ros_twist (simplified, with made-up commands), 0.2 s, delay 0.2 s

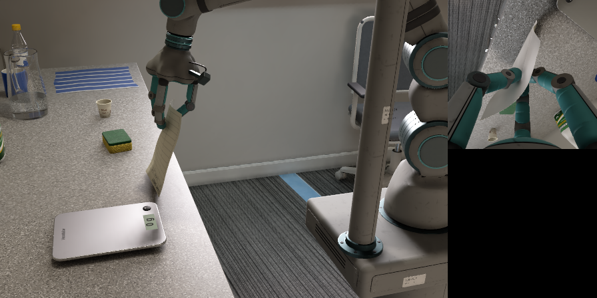R 305 524 1070, 0 22 -98, 2 98 22, 0, tips 0 -11 178, 7 5 178, -8 5 177. Camera -829 679 1521, 88 -23 -42, -26 -97 0

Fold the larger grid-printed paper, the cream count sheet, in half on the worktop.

twist: {linear: {x: 0.003, y: 0.061, z: 0.013}, angular: {x: -0.50, y: 0.00, z: 0.00}}
gripper: {position: 0.000}
thumb: {thumb_x: 0.000, thumb_y: -0.006, thumb_z: 0.001}
index: {index_x: 0.005, index_y: 0.006, index_z: 0.003}
middle: {middle_x: 0.000, middle_y: 0.000, middle_z: 0.000}
